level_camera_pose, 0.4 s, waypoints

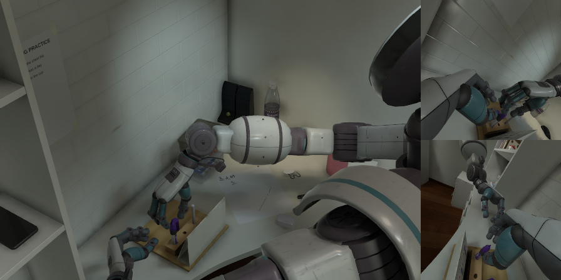R -138 1032 1035, -3 100 -4, -82 -5 -57, 33, tips 21 31 153, 34 85 154, 9 85 154. L -202 1025 945, 61 31 73, 76 2 -64, 15, tips 21 -40 153, 33 -75 155, 9 -76 155. Base. Camera 1177, -2 59 81, 100 3 0
R465758509497600496418495443033t500500500i500500500m500500500 L450756486561531573576502436015t500500500i500500500m500500500 B500500500

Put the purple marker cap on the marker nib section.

R465753525500600499432499427036t500498500i500502500m500501500
